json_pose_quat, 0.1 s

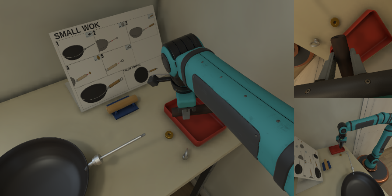R 587 -83 138, -1 -20 -98, 92 -38 7, 31. Camera 247 205 657, 61 -28 -74, -39 -92 3
{"arm": {"position": [0.587, -0.083, 0.138], "rotation": [0.084, 0.827, 0.553, -0.059], "gripper": 0.031}}

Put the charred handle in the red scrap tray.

{"arm": {"position": [0.614, -0.120, 0.107], "rotation": [0.047, 0.902, 0.428, -0.025], "gripper": 0.000}}
